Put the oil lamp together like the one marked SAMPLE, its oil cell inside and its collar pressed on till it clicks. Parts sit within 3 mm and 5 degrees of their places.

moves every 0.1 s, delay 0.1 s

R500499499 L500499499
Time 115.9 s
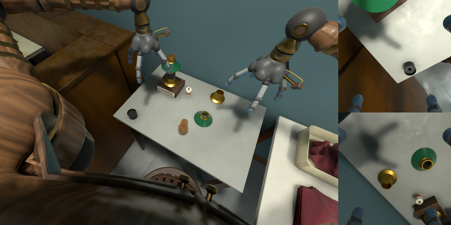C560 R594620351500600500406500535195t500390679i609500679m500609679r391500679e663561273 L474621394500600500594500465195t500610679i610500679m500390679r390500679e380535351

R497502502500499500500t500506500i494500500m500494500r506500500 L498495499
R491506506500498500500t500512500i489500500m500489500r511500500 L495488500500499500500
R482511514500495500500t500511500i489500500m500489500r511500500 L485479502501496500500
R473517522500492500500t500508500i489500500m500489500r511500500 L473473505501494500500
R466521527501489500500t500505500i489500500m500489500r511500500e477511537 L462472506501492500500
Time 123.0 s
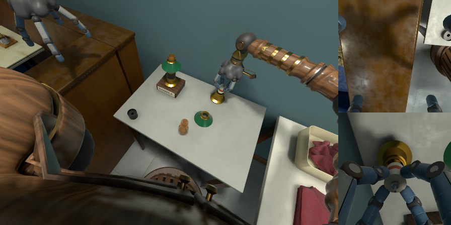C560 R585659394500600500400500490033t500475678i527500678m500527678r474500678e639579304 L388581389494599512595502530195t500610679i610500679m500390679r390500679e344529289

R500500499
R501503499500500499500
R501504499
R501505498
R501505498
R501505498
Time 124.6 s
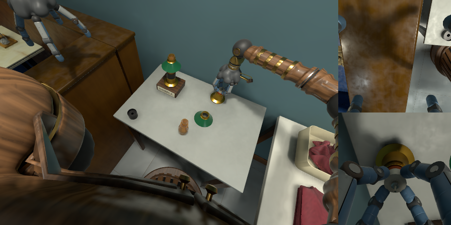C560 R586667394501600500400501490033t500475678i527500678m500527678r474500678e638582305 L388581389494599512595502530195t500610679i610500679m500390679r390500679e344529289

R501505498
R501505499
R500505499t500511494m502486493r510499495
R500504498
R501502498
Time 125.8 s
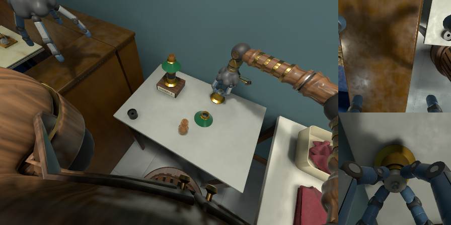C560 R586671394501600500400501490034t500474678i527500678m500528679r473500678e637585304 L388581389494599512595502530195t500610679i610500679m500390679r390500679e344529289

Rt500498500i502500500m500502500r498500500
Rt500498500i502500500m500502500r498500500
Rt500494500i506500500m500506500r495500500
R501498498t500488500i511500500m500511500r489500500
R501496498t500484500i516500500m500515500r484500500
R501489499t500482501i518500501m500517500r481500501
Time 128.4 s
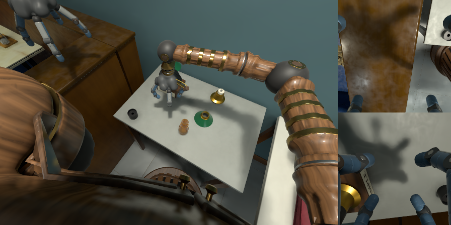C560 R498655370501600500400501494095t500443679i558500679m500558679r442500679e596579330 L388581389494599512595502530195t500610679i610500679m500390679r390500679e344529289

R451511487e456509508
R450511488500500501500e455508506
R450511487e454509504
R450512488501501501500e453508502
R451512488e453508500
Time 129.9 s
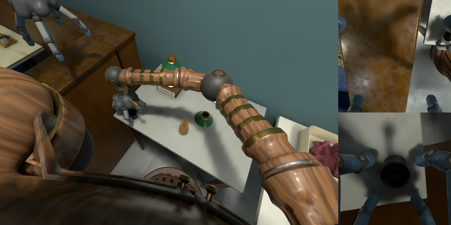C560 R444675359500600500400500496095t500443679i558500679m500558679r442500679e544590331 L389581389494599512595502530195t500610679i610500679m500390679r390500679e345529289

R500512498t500506500i494500500m500495500r506500500
R500524498t500512500i488500500m500489500r511500500
R501524497t500513500i487500500m500488500r512500500e493510496
R501515498t500513500i487500500m500488500r512500500
R501507499t500513500i487500500m500488500r512500500
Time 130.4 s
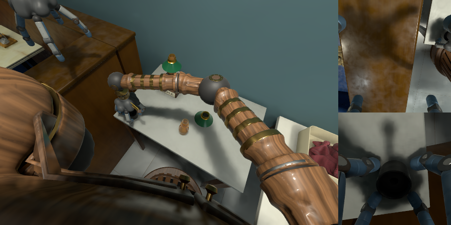C560 R444684358500600500400500496072t500455679i546500679m500547679r453500679e543594330 L389581389494599512595502530195t500610679i610500679m500390679r390500679e345529289

Rt500512500i487500500m500488500r512500500
Rt500501500i494500500m500489500r511500500
Rt500503499i497500499m500498499r502500499
Rt500515493i480500490m500481491r519500491
Rt500528486i463500479m500465480r535500480
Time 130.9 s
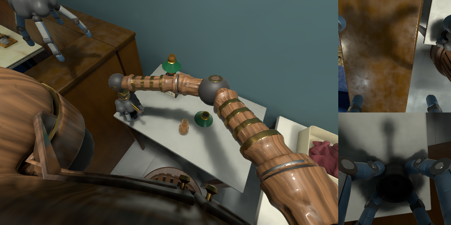C560 R443685358500600500400500496053t500465679i536500679m500538679r463500679e542595330 L389581389494599512595502530195t500610679i610500679m500390679r390500679e345529289

R501497499t500535479i453500469m500454470r546500470
R501491499
R504483500
R515475502500501500500t500532481r544499472
R528470505
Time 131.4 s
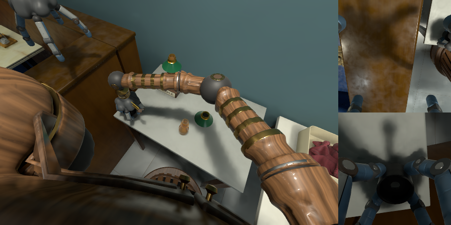C560 R445680359500600500400500497051t500467678i535500679m501537678r464501678e544593330 L389581389494599512595502530195t500610679i610500679m500390679r390500679e345529289

R539472509e537487507
R546476511e540487506
R550480511e543491503
R550482511e542491501
R550483511e541492499
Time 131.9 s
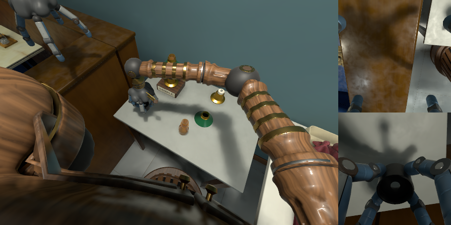C560 R467667365499600501400499497051t500467678i535500679m501537678r464501678e565587333 L389581389494599512595502530195t500610679i610500679m500390679r390500679e345529289

R551484511e541492497
R552486511e541492495
R552486511i454501470m498455471r544498472e540492493
R551487511e537493492
R551487511e535493491
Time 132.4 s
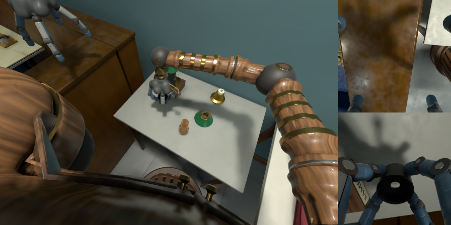C560 R495660371499600501400499497051t500467678i535500679m500537678r464500678e590583331 L388581389494599512595502530195t500610679i610500679m500390679r390500679e344529289

R551487511e536492489
R552487512e534492488
R552488511e532494487
R552489511e531494486
R552490511e529493486
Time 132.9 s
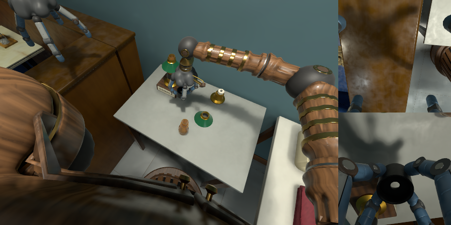C560 R523654378500600501400500497051t500467678i535500679m500537678r464500678e611579324 L388581389494599512595502530195t500610679i610500679m500390679r390500679e344529289

R551490511e528493485
R552491511e526493485
R552492512e524493485
R552493512e522495485
R552495511e519498486
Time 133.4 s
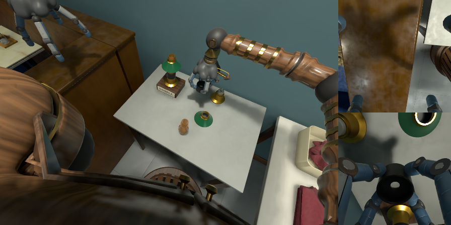C560 R551649385500600500400500497051t500467678i535500679m500537678r464500678e627575315 L388581389494599512595502530195t500610679i610500679m500390679r390500679e344529289

R552497511e518497486
R551500511500500500500e515498488
R548505511e512503489
R543509509e509505491
R532514507e505507494
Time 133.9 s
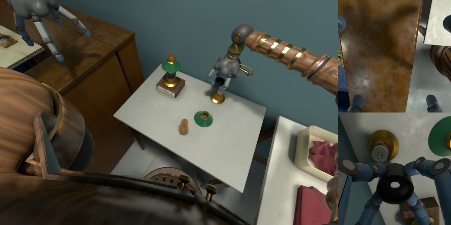C560 R578650392499600500400499497051t500467678i535500679m500537678r464500678e637574307 L388581389494599512595502530195t500610679i610500679m500390679r390500679e344529289

R521517504e501508498
R509516501
R502511499
R500505498
hold
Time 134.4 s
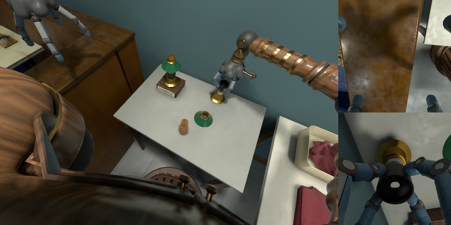C560 R585658394499600500400499497051t500467678i535500679m500537678r464500678e639578304 L388581389494599512595502530195t500610679i610500679m500390679r390500679e344529289

hold
hold
R502509499
R502518499
R502521498
R501519498
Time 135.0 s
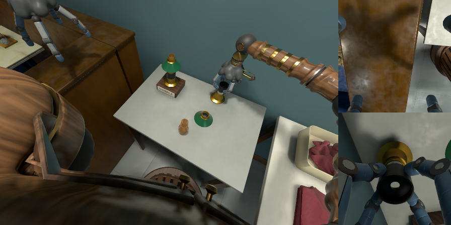C560 R586662394500600500400500497051t500467678i535500679m500537678r464500678e639580304 L388581389494599512595502530195t500610679i610500679m500390679r390500679e344529289

R500514499
R500509499t500532482i455501470m500454471e496503503
R500508498
R501509498
R500510498
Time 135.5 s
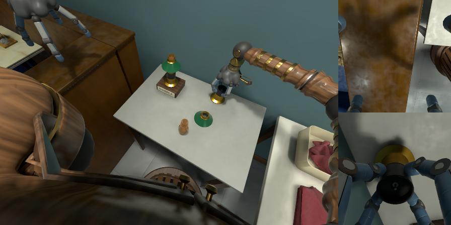C560 R586670394500600500400500497051t500467678i535500678m500537678r464500678e638584304 L388581389494599512595502530195t500610679i610500679m500390679r390500679e344529289

R501510499
R501512499
Rt500533481i455500471m500455472r544500472
R501506498
R501501498
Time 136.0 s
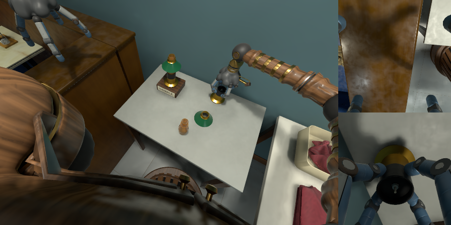C560 R586671395500600501400500497051t500467678i535500678m500537678r464500678e638586305 L388581390494599513595502530195t500610679i610500679m500390679r390500679e344530290

R500498498
R500496498
R500495498
hold
hold
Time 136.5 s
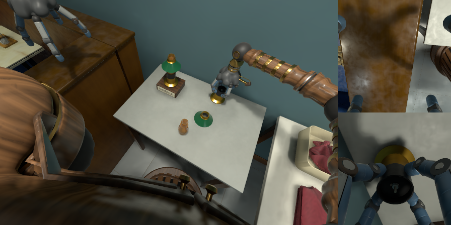C560 R586671394500600500400500497051t500467678i535500678m500537678r464501678e638585303 L388581389494599512595502530195t500610679i610500679m500390679r390500679e344529289

hold
R501497499t500525487i464500480m500464481r535499481
R501499499t500509496i487500495m500487495r513500495
Rt500499500i500500501m499500500r499500500
Rt500499500i501500500m500501500r499500500
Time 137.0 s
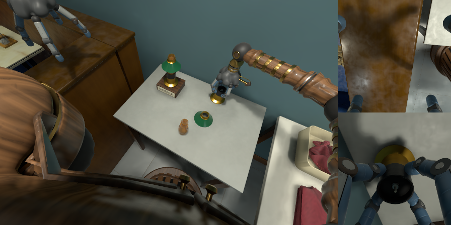C560 R586671394500600500400500497053t500466678i536500679m500538679r463501678e638585304 L388581389494599512595502530195t500610679i610500679m500390679r390500679e344529289

Rt500499500i501500500m500501500r499500500
Rt500498500i501500499m500501500r499500500
R500499499t500494499i505500499m500504499r495500499
R500497499t500489500i510500499m500509499r491499500
R500490498t500492500m500508500r493499500e499493503
R500481497i505500500m500503500e502488501
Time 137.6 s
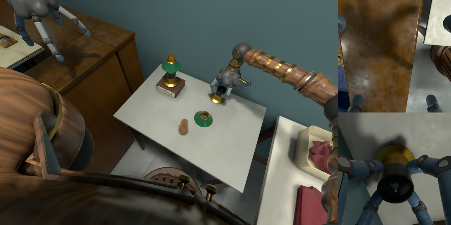C560 R586670394500600500400500497066t500458678i542500678m500544678r457501678e638585304 L388581389494599512595502530195t500610679i610500679m500390679r390500679e344529289

R497469494t500499500e503485501
R491461489m500499500e504483500
R480463480e504483500
R471473469e504487499
R466480464
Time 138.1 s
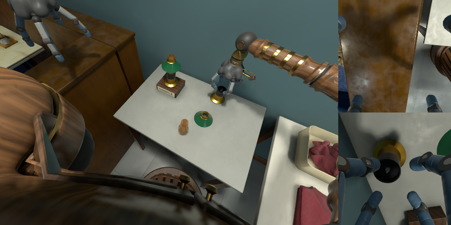C560 R581655389500600501400500497074t500454679i547500678m500547678r453500679e641577303 L388581389494599512595502530195t500610679i610500679m500390679r390500679e344529289

R463484462
R462488462
R462490462e495499505
R462491461e492497508
R462492461e491498509
